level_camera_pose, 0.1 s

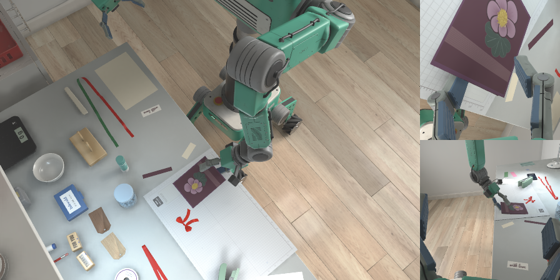R -252 964 834, 64 7 -76, -73 35 -58, 116. L -3 1250 471, -65 76 -5, -75 -65 -5, 57. Camera 1289, 0 91 42, 100 0 0
R437741458564507424427535442116 L499812368435576495425435495057

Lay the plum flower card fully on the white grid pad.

L502812368440580496420440495057
